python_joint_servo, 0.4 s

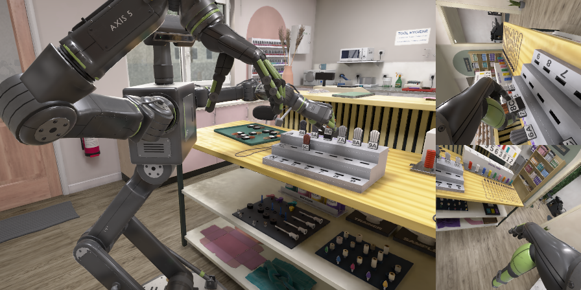R joints 54 109 -7 114 111 -93 20, 290 -424 351, 0 0 -100, 100 0 0, 96, tips 15 -12 123, 21 106 124, 4 106 125, -13 107 122, -28 104 102. L joints 93 34 -89 105 35 -73 17, 604 126 180, 57 50 -65, -69 72 -5, 15, tips 15 -26 124, 15 -67 126, 7 -45 63, -10 -43 56, -22 -42 51. Torso joints 390. Base. Camera 297 -912 421, -10 95 -28, 99 10 -2
right.servo_j([0.946, 1.896, -0.125, 1.983, 1.930, -1.615, 0.350])
right.gripper.move(0.096)
right.move_thumb(0.015, -0.012, 0.123)
right.move_index(0.021, 0.106, 0.124)
right.move_middle(0.004, 0.106, 0.125)
right.move_ring(-0.013, 0.107, 0.122)
right.move_little(-0.028, 0.104, 0.102)
left.servo_j([1.627, 0.600, -1.557, 1.838, 0.608, -1.267, 0.300])
left.gripper.move(0.015)
left.move_thumb(0.015, -0.026, 0.124)
left.move_index(0.015, -0.067, 0.126)
left.move_middle(0.007, -0.045, 0.063)
left.move_ring(-0.010, -0.043, 0.056)
left.move_little(-0.022, -0.042, 0.051)
torso.move(0.390)
base.move(0.000, 0.000, 0.000)

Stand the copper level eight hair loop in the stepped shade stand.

right.servo_j([0.943, 1.896, -0.120, 1.985, 1.933, -1.615, 0.354])
left.servo_j([1.527, 0.314, -1.687, 1.509, 0.310, -1.299, 0.346])
left.gripper.move(0.000)
left.move_thumb(0.016, -0.038, 0.121)
left.move_index(0.017, -0.054, 0.123)
left.move_ring(-0.010, -0.042, 0.056)
left.move_little(-0.021, -0.041, 0.051)
